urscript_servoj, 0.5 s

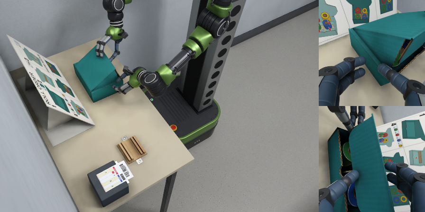R joints -16 -9 96 24 -73 -5, 500 -20 128, 71 48 -52, 63 -11 77, 47, tips 0 -32 146, 12 31 146, -12 33 147. L joints 11 2 71 62 -93 11, 514 117 87, 54 -55 -64, -66 -75 9, 21, tips 0 19 145, 12 -19 147, -12 -19 146. Torso joints 829. Base. Camera 879 905 1152, -35 -46 -82, -84 54 6
servoj([-0.2744, -0.1568, 1.6708, 0.4146, -1.2655, -0.0826]) # right
rq_move(160) # right
set_thumb([0.000, -0.032, 0.146]) # right
set_index([0.012, 0.031, 0.146]) # right
set_middle([-0.012, 0.033, 0.147]) # right
servoj([0.1974, 0.0349, 1.2415, 1.0837, -1.6240, 0.1981]) # left
rq_move(213) # left
set_thumb([0.000, 0.019, 0.145]) # left
set_index([0.012, -0.019, 0.147]) # left
set_middle([-0.012, -0.019, 0.146]) # left
set_torso([0.829])
set_base([0.000, 0.000, 0.0000])

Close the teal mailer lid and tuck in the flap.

servoj([-0.2635, 0.0146, 1.5461, 0.3849, -1.6442, -0.0683]) # right
rq_move(188) # right
set_thumb([0.000, -0.030, 0.145]) # right
set_index([0.012, 0.030, 0.146]) # right
set_middle([-0.012, 0.029, 0.146]) # right
servoj([0.2035, 0.0250, 1.2713, 1.0778, -1.6341, 0.2120]) # left
rq_move(212) # left
set_thumb([0.000, 0.020, 0.146]) # left
set_middle([-0.012, -0.019, 0.147]) # left
set_base([0.000, 0.000, -0.0002])
